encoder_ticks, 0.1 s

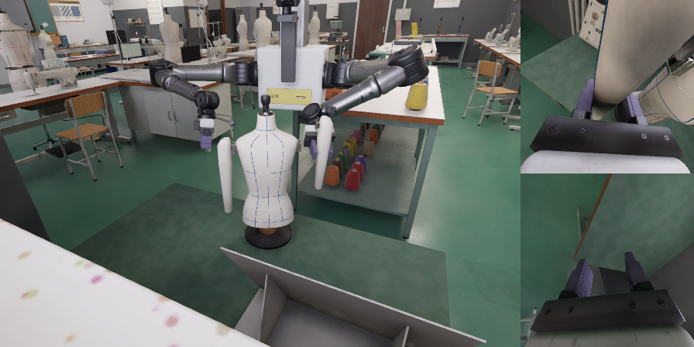R joints 100 60 -111 129 70 -73 -48, 443 -261 213, 28 -2 -96, 82 52 23, 53. L joints 108 37 -127 124 -156 87 125, 560 208 273, 87 27 -41, 32 -94 7, 37. Torso joints 267. Base. Camera 1426 279 647, -85 -27 -46, -29 96 -3
3189,2728,787,3519,2848,1216,1501,53,3279,2465,598,3462,267,3035,3475,37,267,0,0,2048

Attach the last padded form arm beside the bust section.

3188,2727,787,3519,2847,1217,1501,53,3260,2399,597,3392,261,3050,3445,0,267,0,0,2048
